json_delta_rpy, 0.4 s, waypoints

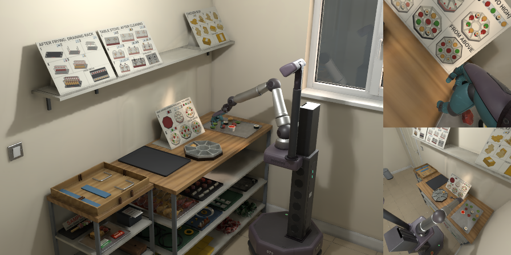R 642 -35 80, 0 0 -100, 96 27 0, 31, tips 15 15 124, 15 78 125, 6 43 74, -10 40 66, -22 39 59. Base. Camera -1119 2803 1406, 53 -76 -37, -82 -57 0

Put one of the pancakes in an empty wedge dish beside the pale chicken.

{"arm": {"position": {"x": 64.0, "y": -93.3, "z": -1.9}, "rotation": {"roll": 0.1, "pitch": 0.2, "yaw": -1.7}, "thumb": {"thumb_x": 0.1, "thumb_y": -0.6, "thumb_z": 0.0}, "index": {"index_x": 0.1, "index_y": 0.3, "index_z": 0.0}, "middle": {"middle_x": 0.0, "middle_y": 0.0, "middle_z": -0.3}, "ring": {"ring_x": 0.0, "ring_y": 0.0, "ring_z": 0.2}, "little": {"little_x": 0.3, "little_y": 0.0, "little_z": 0.0}}, "base": {"forward": -0.1, "left": 0.1, "turn_left": 0.0}}
